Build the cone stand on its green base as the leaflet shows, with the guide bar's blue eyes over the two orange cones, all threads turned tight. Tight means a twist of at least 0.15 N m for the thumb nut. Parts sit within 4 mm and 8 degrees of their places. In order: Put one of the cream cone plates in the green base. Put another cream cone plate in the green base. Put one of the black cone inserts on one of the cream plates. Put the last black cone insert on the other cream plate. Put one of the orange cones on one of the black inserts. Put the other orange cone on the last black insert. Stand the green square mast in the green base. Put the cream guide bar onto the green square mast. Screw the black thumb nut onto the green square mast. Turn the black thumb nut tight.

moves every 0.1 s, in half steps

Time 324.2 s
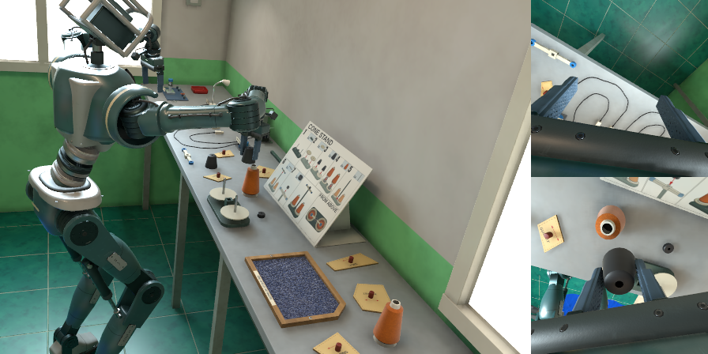C524 R507669665499600499581500442043e499608592 L404650772507600505436500577110e328613768

R445540459499466502500
R454536464499472502500
R472522478497482501500
R490508492
hold
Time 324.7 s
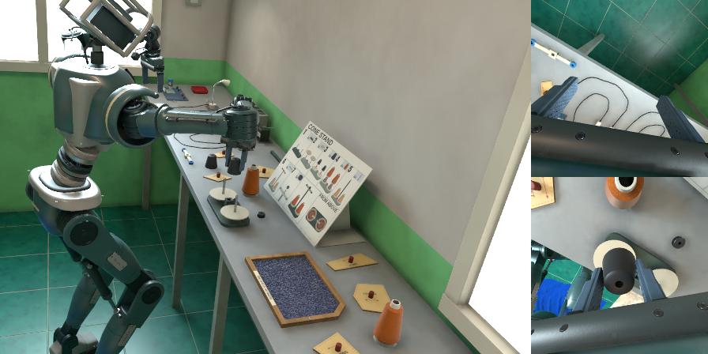C524 R498677658499600498592500460043e499612585 L404650773507600505436500576110e328613768

hold
R482502486e495496485
R464504473502500501500e491502475
R465508475e492506471
R477512482e495506485
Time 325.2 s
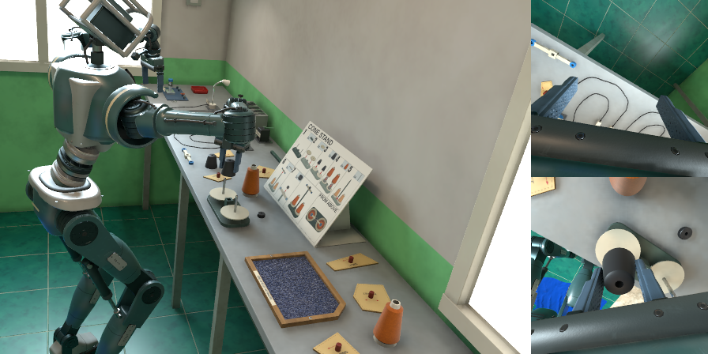C524 R493677655499600498592500460043e497612581 L404650773507600505436500577110e328613768

R488518491
R495518496499500502500
R498520499
R500520500
hold
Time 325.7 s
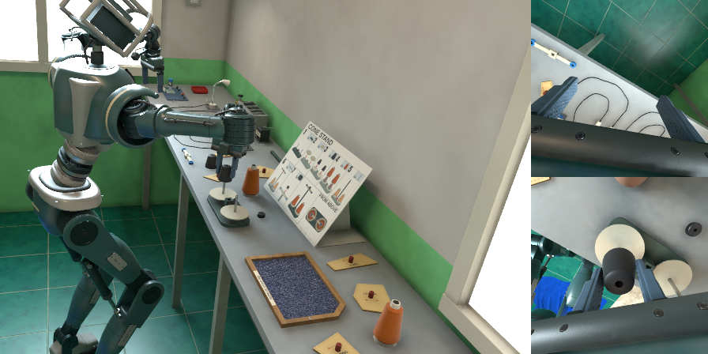C524 R491683653498600498592501460043e497614581 L404650773507600505436500576110e328613768

R500504500
hold
hold
R500522500
R500542500
R500554500
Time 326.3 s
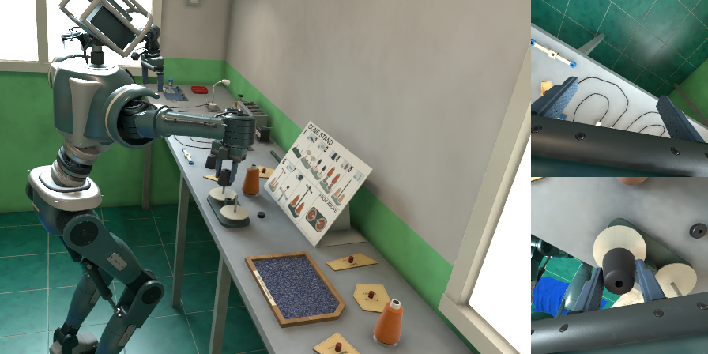C524 R491687653498600498592501460043e498616582 L404650772507600505436500576110e328613768

R500550500
R498540499
R498528499
R500514500
hold
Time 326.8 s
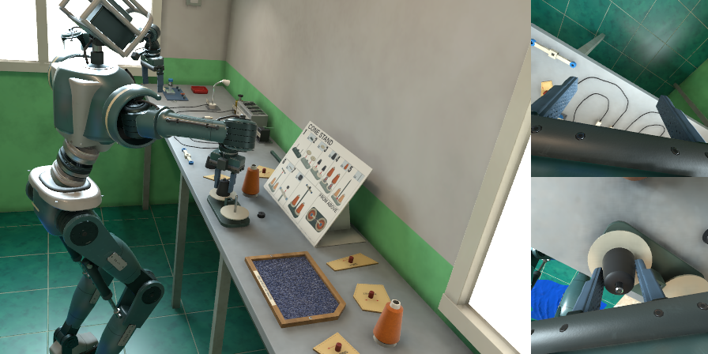C524 R491696653499600498592501460043e499619583 L404650772507600505436500577110e328613768

hold
R500506500500500500519
hold
R500506500
hold
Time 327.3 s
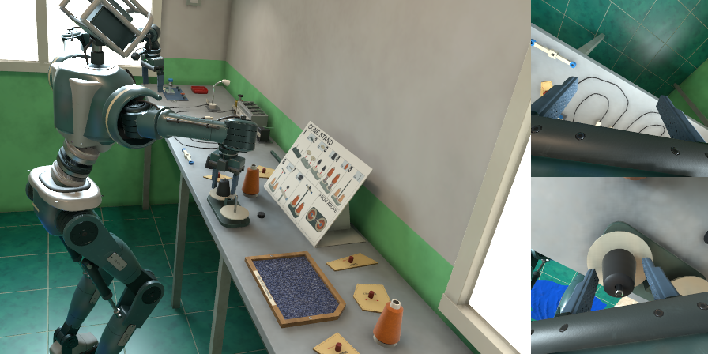C524 R491697653499600498592501460062e499619583 L404650773507600505436500576110e328613768

hold
hold
R500464500e496482494
R500428504500500500510e494468489
R496416520
R492430542
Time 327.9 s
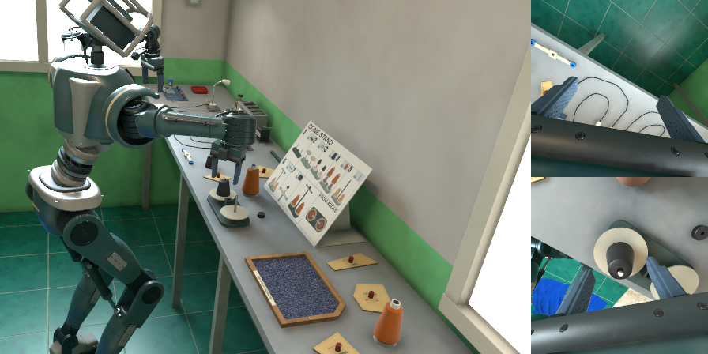C524 R491687654499600498591501460072e498614583 L404650772507600505436500577110e328613768

R484454571
R478474592500502500500
R476488602
R478492603e504484607
R476496602503500499500e496486606
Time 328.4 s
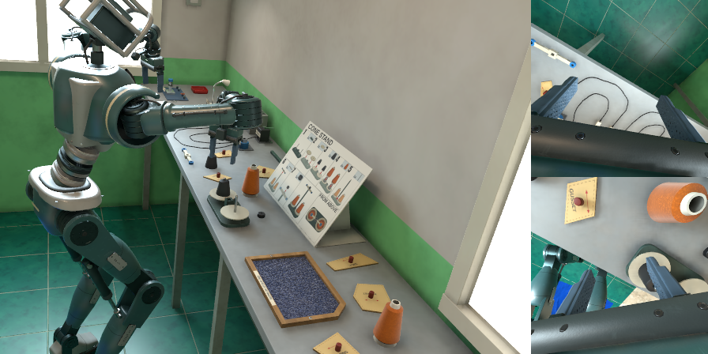C524 R486678677498600498591501459072e501609607 L404650773507600505436500576110e328613768

R476502602e490494606
R476510602e484504604
R479516601e479510601
R477522601501500498500
R478526599
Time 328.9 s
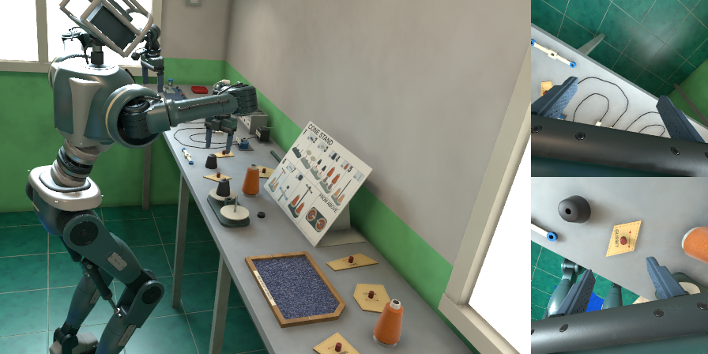C524 R480680704499600499591500459072e497610634 L404650773507600505436500576110e328613768

R478530597503500499500
R479530595
R483528586503500499500
R485524569
R493514540
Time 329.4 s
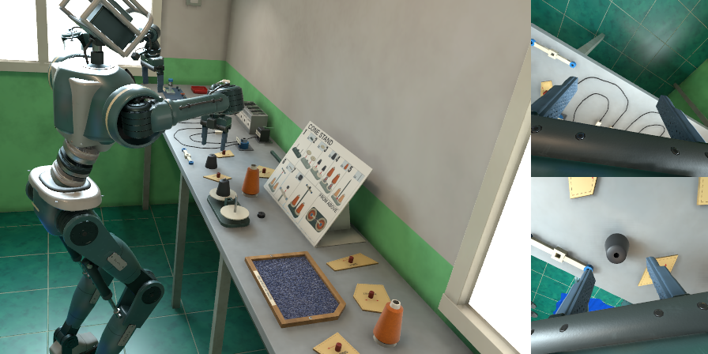C524 R474688727499600499591500459072e486618655 L404650773507600505436500576110e328613768

hold
hold
R503500499501500498500
R503504499
R502524494501500498500
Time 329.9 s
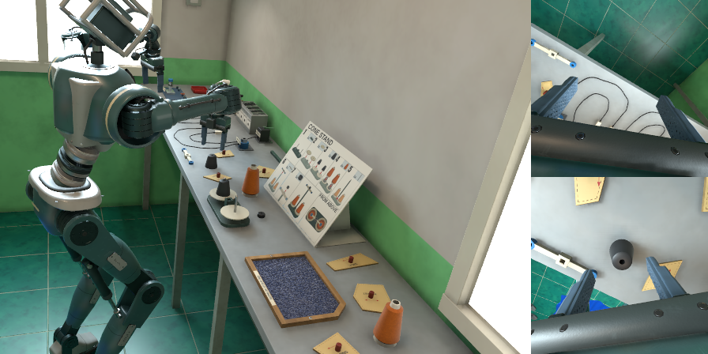C524 R474688729500600500591500459072e485618656 L404650773507600505436500577110e328613768

R504546489503500499500
R504558491
R502560494
R498552499
R497542501
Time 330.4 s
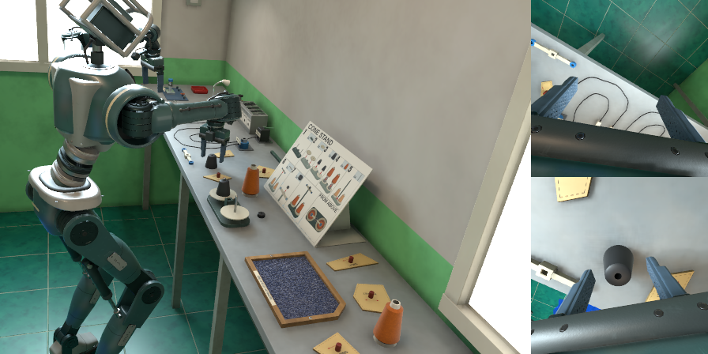C524 R475701727501600501591500459072e486625656 L404650773507600505436500576110e328613768

R500524500
hold
hold
hold
R500500500500500500460
R500500500500500500460
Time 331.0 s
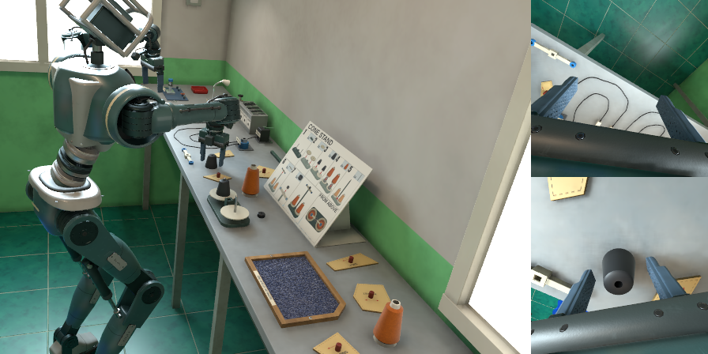C524 R475705727501600501591500459068e485627656 L404650773507600505436500576110e328613768

R500500500500500500460
R500500500500500500460
R500500500500500500460
R500500500500500500490
R500500500500500500490
R500500500500500500490
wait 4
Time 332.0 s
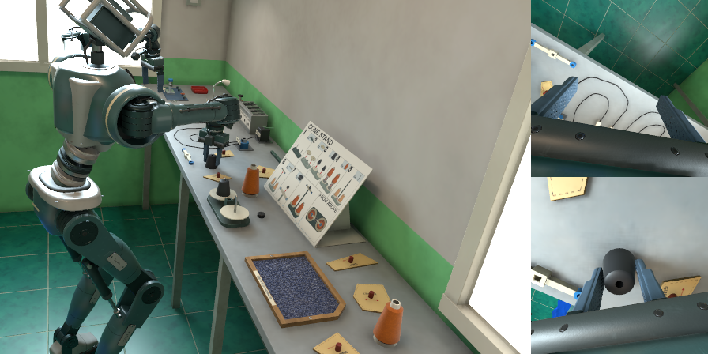C524 R475705727501600501591500459043e485627656 L404650773507600505436500576110e328613768

R503462493e506470491
R506428479500502500500
R517416451500504500500
R525432422497506501500
R533440406497508501500
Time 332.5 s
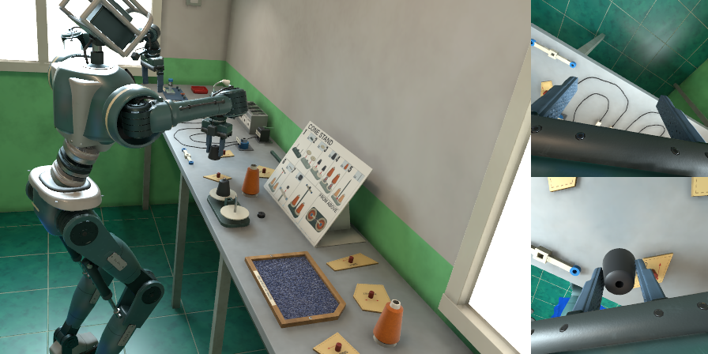C524 R478690718501600501590499457043e492616647 L404650773507600505436500577110e328613768

R532440403499508502500
R532440403499508502500
R532442403497508501500
R534448399497508501500e517470399
R535454398497508501500e511474392
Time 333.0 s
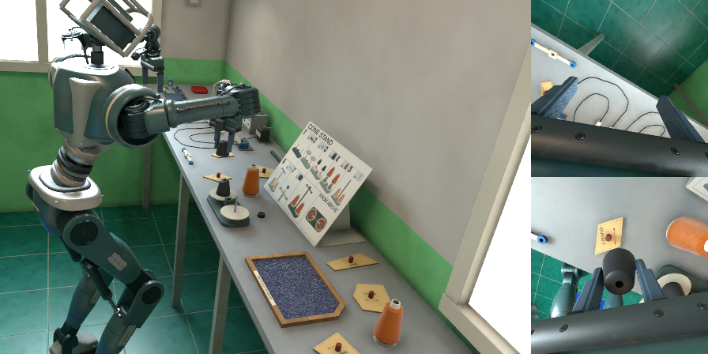C524 R486675692500600501587500450043e500607620 L404650773507600505436500577110e328613768

R535466396497508501500e505486390
R537476392497508501500e500500386
R538490390497508501500e495514384
R538500390499508502500e486520384
R536510389500508500500e478528388
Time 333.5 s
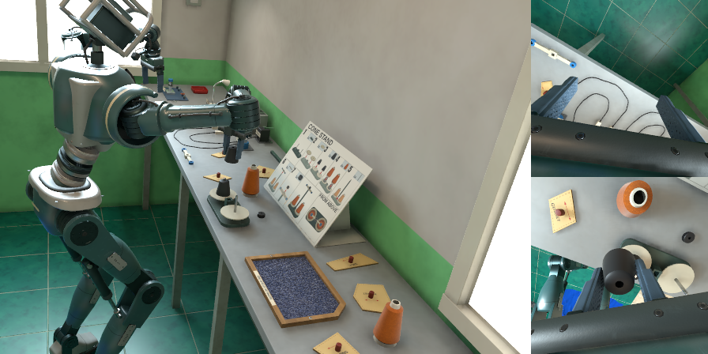C524 R495670664499600500583501444043e499608590 L404650772507600505436500577110e328613768

R535518391498508499500e472534392
R537522392498508499500e465542398
R535522396497508501500e459542404
R532520405497508501500e457538418
R527516422
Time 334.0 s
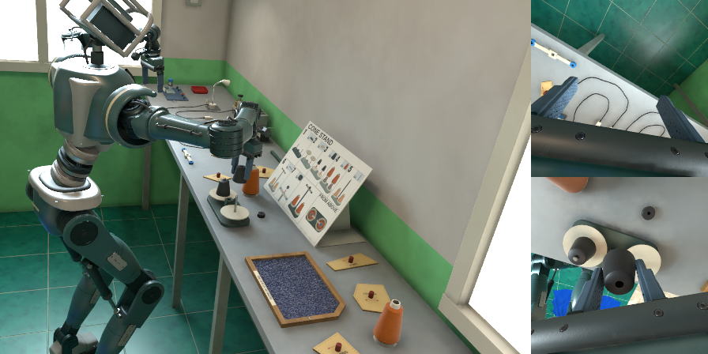C524 R504675637499600500579501438043e489618564 L404650772507600505436500576110e328613768

R516508455
R506502485500502500500
hold
hold
hold
hold
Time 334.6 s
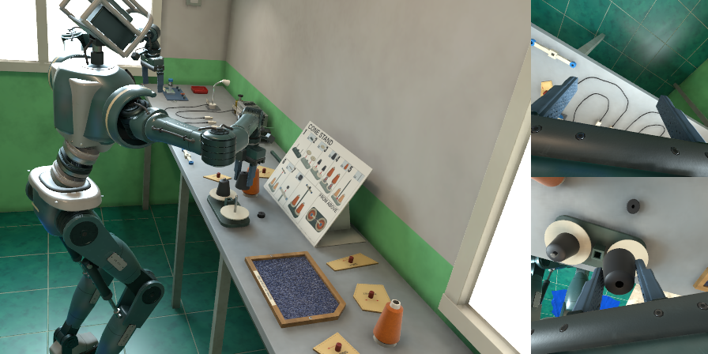C524 R506676631499600500578501437043e486620559 L404650773507600505436500576110e328613768

R491504479
R481508460
R482510458
R487512473
R494516487
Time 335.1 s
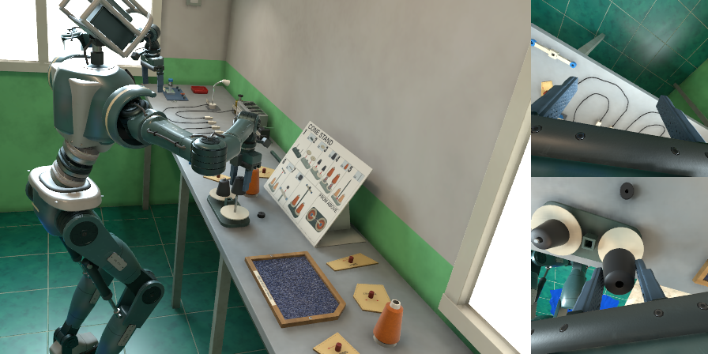C524 R503678624499600500578501437043e481625553 L404650772507600505436500577110e328613768

R496520494
R499520497
R501520498
R500512500
hold
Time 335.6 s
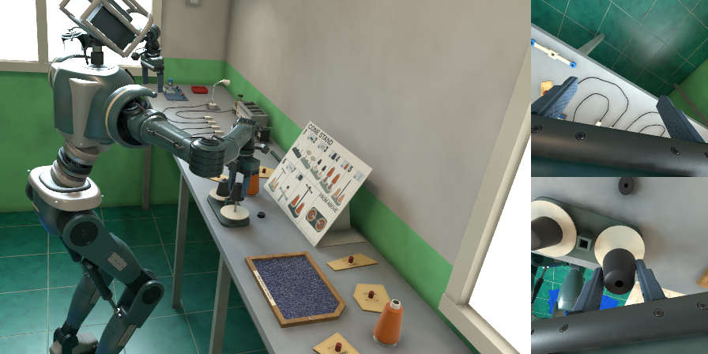C524 R503683623499600499578501437043e480626552 L404650773507600505436500577110e328613768

R500500500
hold
R500504500
R500522500
R500540500
R500552500
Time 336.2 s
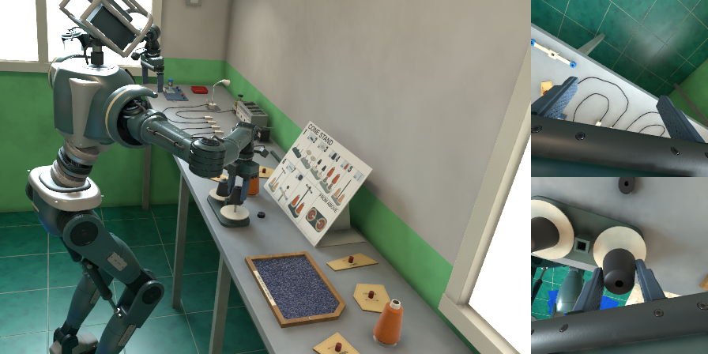C524 R503687623499600499578501437043e480626552 L404650772507600505436500577110e328613768

R500550500
R500542500
R499528502
R500514500
R500506500
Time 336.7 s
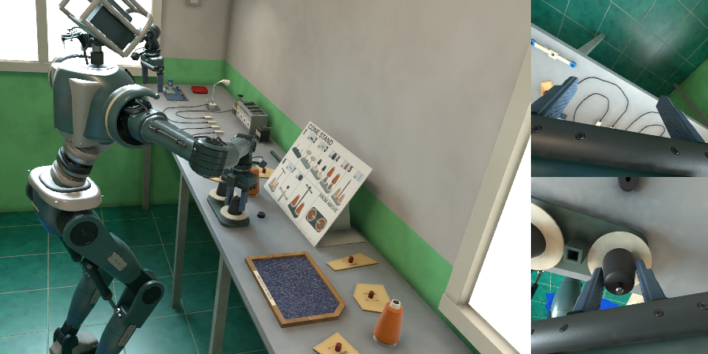C524 R503696623499600499578500437043e482626554 L404650772507600505436500577110e328613768

hold
hold
R500506500500500500519
hold
R500506500
hold
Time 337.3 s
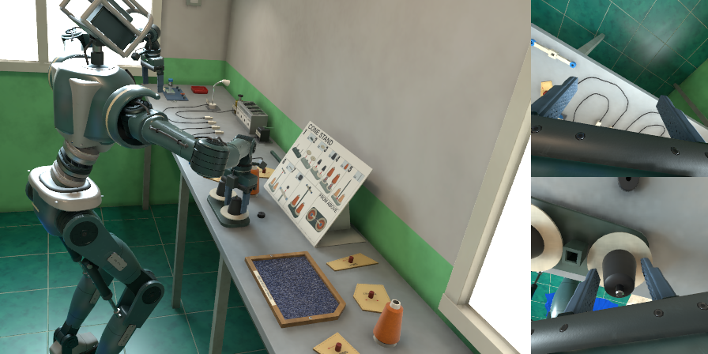C524 R503697623499600499578500437058e482626554 L404650773507600505436500576110e328613768

hold
hold
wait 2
R500462500
R504424500500500500522
R523408503501506496500
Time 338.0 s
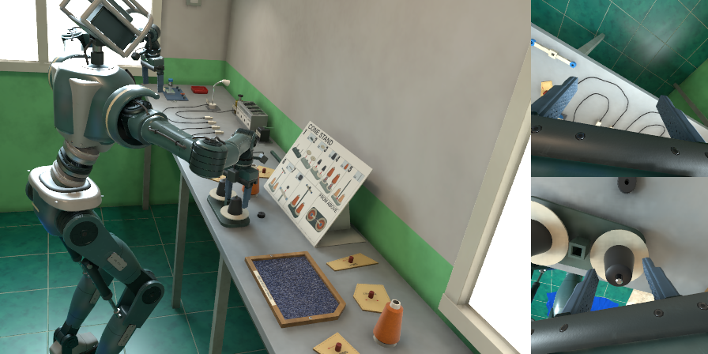C524 R503692623499600499578500437062e481626553 L404650773507600505436500576110e328613768

R545418505503512493500
R572434509508520486500
R592448511510526480500
R601456510513528479500
R601456510514530480500
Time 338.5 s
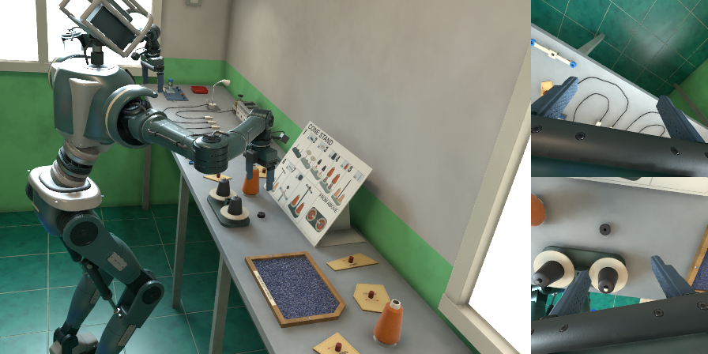C524 R522672625513599506565496424084e482623555 L404650773507600505436500577110e328613768

R600454510516530481500e512482518
R600454510516528481500e513476520
R591460510515524484500
R576466509514522486500
R545480505508514490500
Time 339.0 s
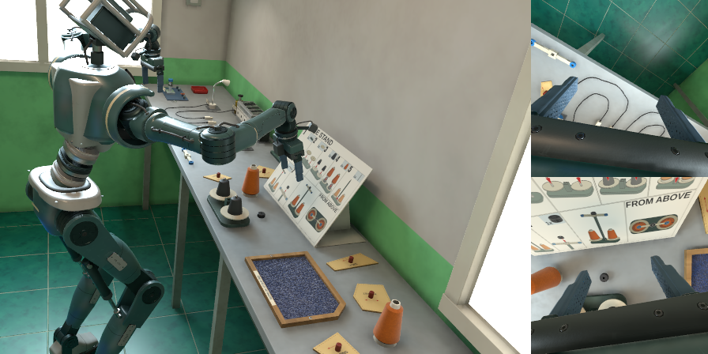C524 R545661627529595514544500410084e486619559 L404650773507600505436500576110e328613768

hold
hold
R500500500
hold
B500498499
B500495498
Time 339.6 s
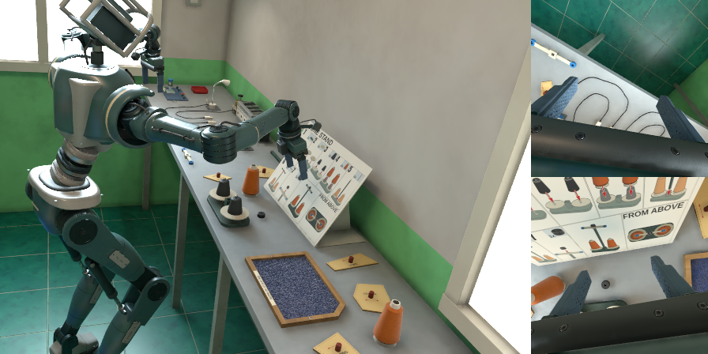C524 R547660627531594514542500409084e486618560 L404650772507600505436500577110e328613768

B500491495
B500487493
B500484491
B501480490
B501477488
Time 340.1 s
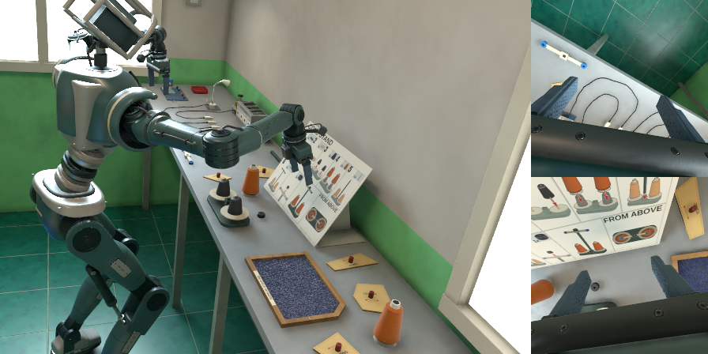C524 R551660618532594513540500408084e489618552 L412650766507600505438500578110e336613764

B500474486
B499471484
B500468483
B500466482
B500465481
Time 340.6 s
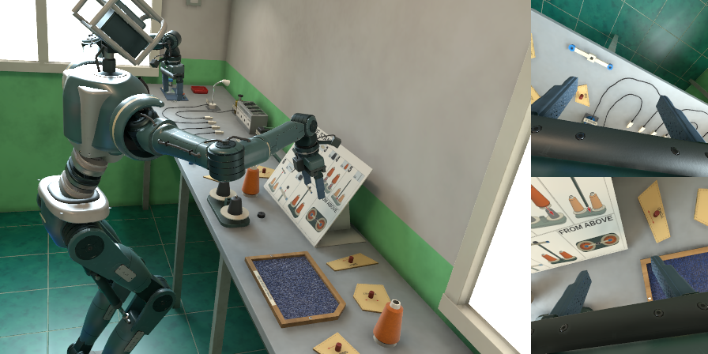C524 R559660598532594512535500406084e493618533 L427650754507600505442500581110e353613754

B500463480
B500461479
B500460479
B500460479
B500460479
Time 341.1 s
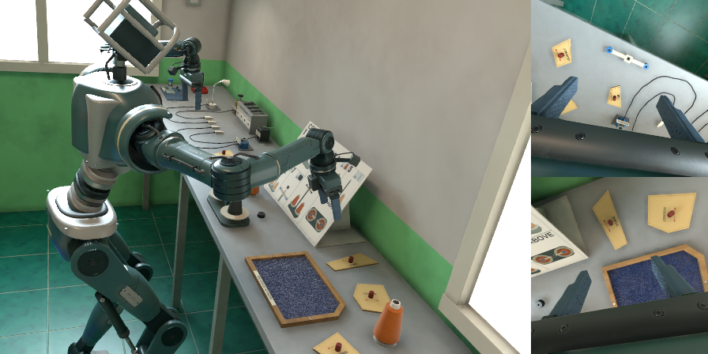C524 R568660566533594509527500404084e497618509 L450650732507600504449500586110e374613740

B499460478
B499460478
B500461479
B500462480
B500463481
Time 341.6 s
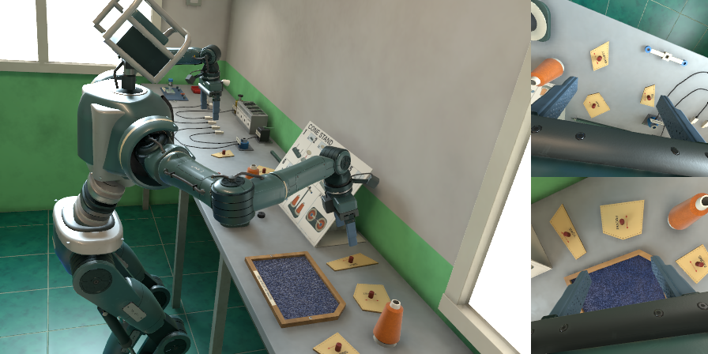C524 R575660536534594507520500402084e500618485 L470650711508600504455500589110e395613724

B500465481
B500467482
B500470484
B500473486
B500475487
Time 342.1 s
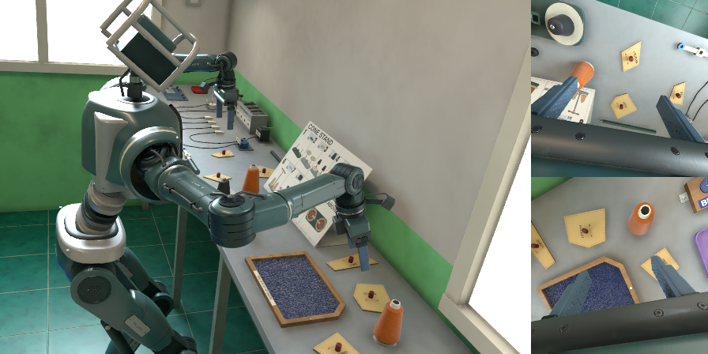C524 R578660511534594505514500401084e500618464 L484650692508600503461500592110e410613710

B500479488
B500482490
B500486492
B500489494
B500493496
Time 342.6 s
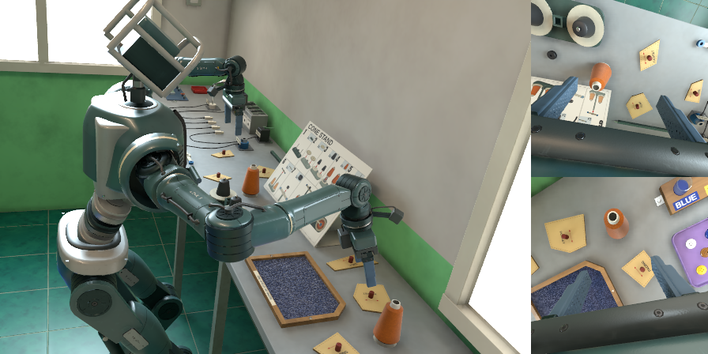C524 R579660498534594504510500401084e500618454 L492650681508600503464500593110e418613702

hold
hold
hold
hold
hold
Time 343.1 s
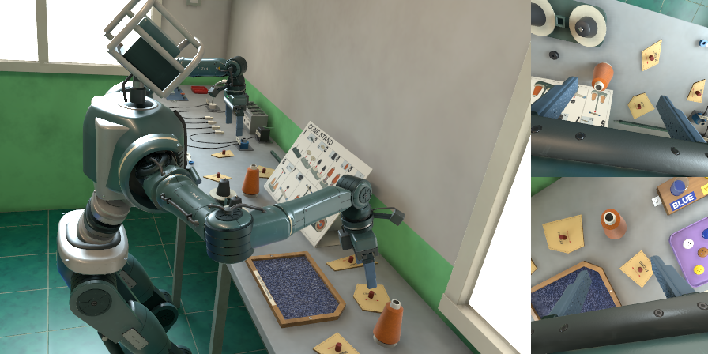C524 R579660497534594503510500401084e500618453 L492650681508600503464500593110e419613701

R526514506500510500500 L506506500496484499474
R551528512500520500500 L511512500493470497500
R569538517499526502500 L515518500490462498500
R573538516500528500500 L515516500490462498500
R567536516501526498500 L515516500490462498500
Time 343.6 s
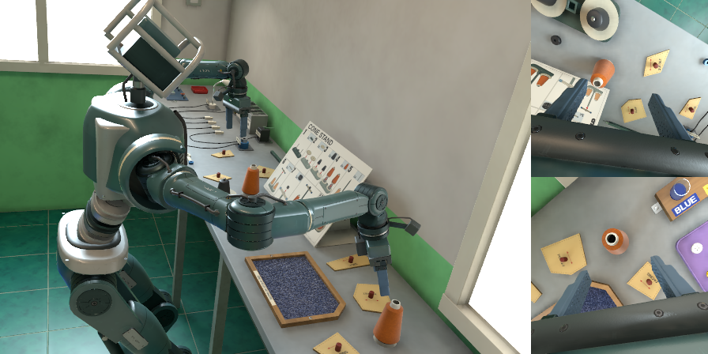C524 R590666499533594499496500400084e510615461 L495653681509600499446506584085e420614701

R556530512501522498500 L515516500490462498500
R534518507 L515516500490460498500
L515514500490462498500
L513514501489462500500
L513514499489462500500
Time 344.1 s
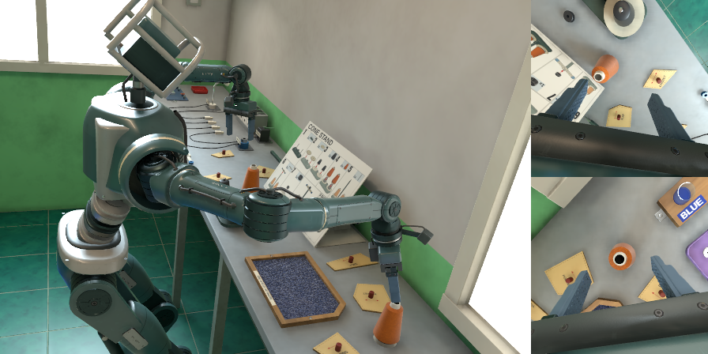C524 R600671501534594495484500401084e516615468 L499657681512599493419514556084e421616701

L515516500489462500500
L515516500489462500500e500498500
L514516501488462502500
L515514500488464502500
L513516499488464502500
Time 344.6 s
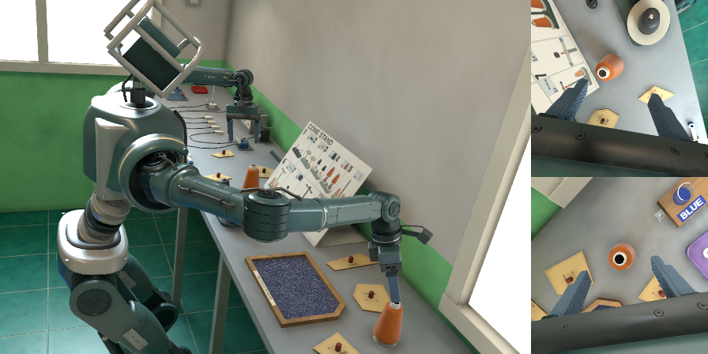C524 R600671501534594495484500401084e516615468 L503661681514598487404517524084e422616701

L513516501488462504500
L514516501486462503500
L515516500488462504500
L515516500488464504500
L513514499488464504500
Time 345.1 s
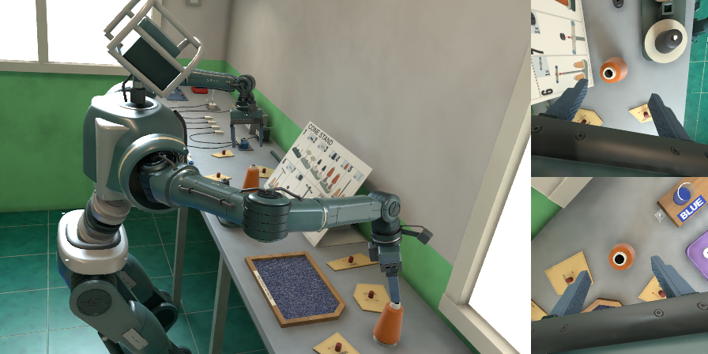C524 R600671501534594495484500401084e516615468 L507665681516597481402514489084e424618701

L514514501487464506500
L514514501487464506500
L515516500487464506500
L513516499487462506500
L513516501486464507500e507496499
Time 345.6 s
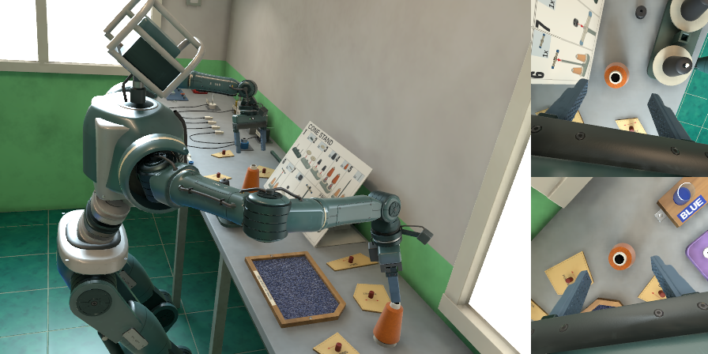C524 R600671501534594495484500401084e516615468 L510669681519595475410506456084e426619701

L514514501486466507500
L511508500492478503500
L503504499497492501500
hold
hold
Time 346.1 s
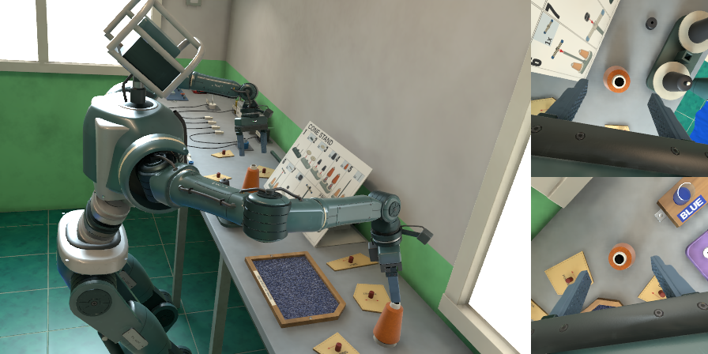C524 R600671501534594495484500401084e516615468 L512671681520594472419500442084e427619701

R504524500500502500500 L503526499
R506550500498502499500 L504552495
R509566499e511512511 L505566493
R509562499e514508514 L506562491
R509560499e514514514 L506564491
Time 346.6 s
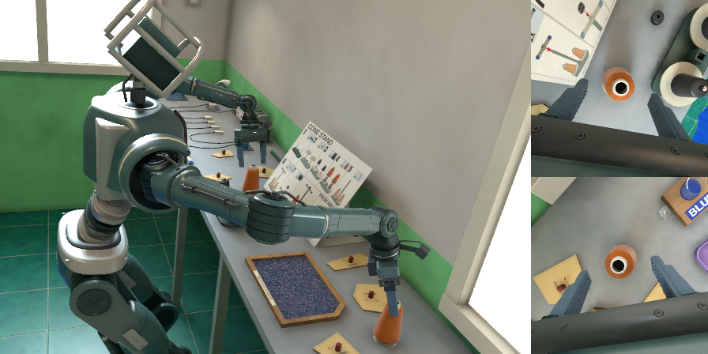C524 R602682501534594494483499401084e518617470 L513683680520594472419500442084e428622701

R510560497 L506562490
R509552499 L506552491
R507542499 L505542493
R503522499 L501524496
R501508498 L501510498
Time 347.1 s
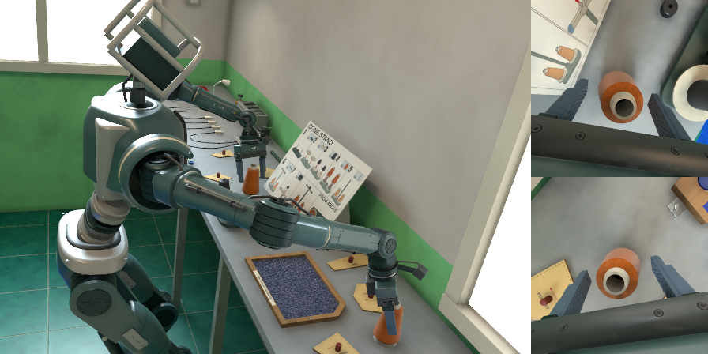C524 R604694500534594493483499401084e521621472 L515695678520594472419500442084e431626701

R500500500
hold
R500500500500500500492 L500500500500500500492
hold
R500500500500500500492 L500498500500500500492
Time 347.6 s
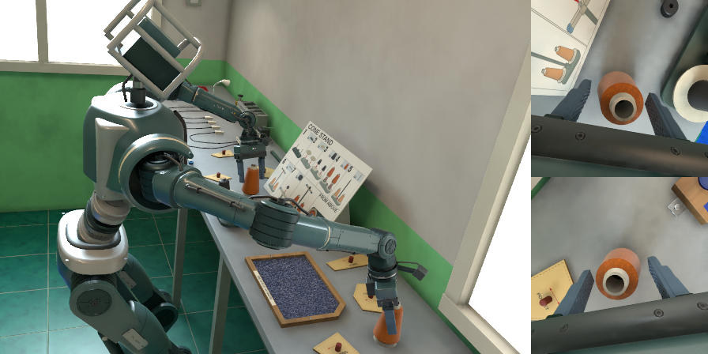C524 R603694500534594494483499401076e521621472 L515695678520594472419500442076e431626701

R500500500500500500492 L499498502500500500492
R500500500500500500492 L500500500500500500492
R500500500500500500492 L500500500500500500492
R500500500500500500492 L500500500500500500492
R500500500500500500492 L500500500500500500492
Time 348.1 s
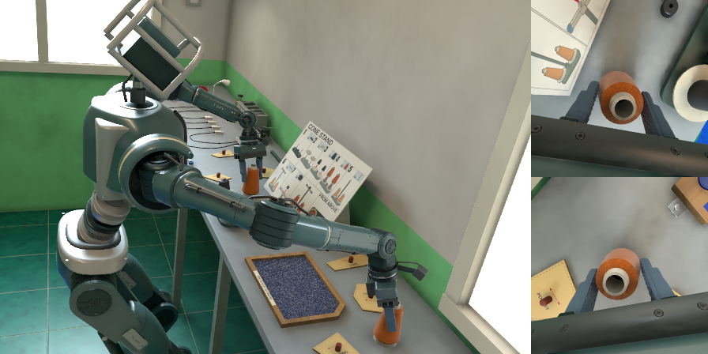C524 R604694500534594494483499401056e521621472 L514695678520594472419500442056e431626701

R500500500500500500492 L500500500500500500492
hold
hold
R500500500500500500492 L500500500500500500492
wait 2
R497482501 L497464501500502500500
R497464501 L490426498500504500500
